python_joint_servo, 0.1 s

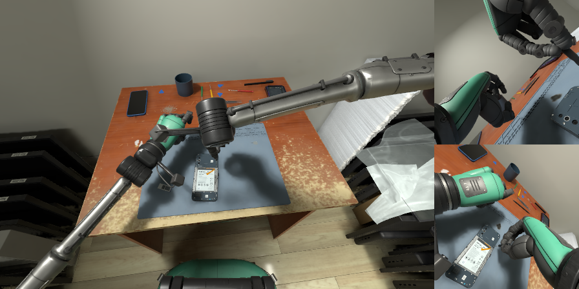R joints 106 23 -110 116 55 -78 96, 433 9 847, -9 -9 -99, 99 6 -9, 0, tips 13 38 124, 21 48 122, 4 54 123, -9 33 67, -19 34 62. L joints 6 29 -24 111 -5 -8 22, 549 95 825, 73 -26 -63, -52 38 -76, 10, tips 17 -29 107, 18 -65 108, 6 -43 74, -10 -40 66, -21 -40 60. Torso joints 217. Base. Head 0 44. Camera 148 0 1258, 60 0 -80, 0 -100 0
right.servo_j([1.842, 0.394, -1.919, 2.031, 0.964, -1.358, 1.683])
right.gripper.move(0.000)
right.move_thumb(0.013, 0.038, 0.124)
right.move_index(0.021, 0.048, 0.122)
right.move_middle(0.004, 0.054, 0.123)
right.move_ring(-0.009, 0.033, 0.067)
right.move_little(-0.019, 0.034, 0.062)
left.servo_j([0.102, 0.512, -0.412, 1.935, -0.084, -0.145, 0.380])
left.gripper.move(0.010)
left.move_thumb(0.017, -0.029, 0.107)
left.move_index(0.018, -0.065, 0.108)
left.move_middle(0.006, -0.043, 0.074)
left.move_ring(-0.010, -0.040, 0.066)
left.move_little(-0.021, -0.040, 0.060)
torso.move(0.217)
base.move(0.000, 0.000, 0.000)
head.move(0.003, 0.766)

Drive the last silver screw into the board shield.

right.servo_j([1.885, 0.533, -1.978, 2.101, 0.932, -1.024, 1.221])
right.move_thumb(0.011, 0.046, 0.122)
right.move_index(0.020, 0.047, 0.122)
right.move_middle(0.005, 0.049, 0.120)
right.move_little(-0.018, 0.034, 0.063)
left.servo_j([0.102, 0.511, -0.413, 1.932, -0.085, -0.145, 0.380])
left.move_thumb(0.017, -0.028, 0.107)
left.move_ring(-0.010, -0.040, 0.065)
head.move(0.004, 0.766)
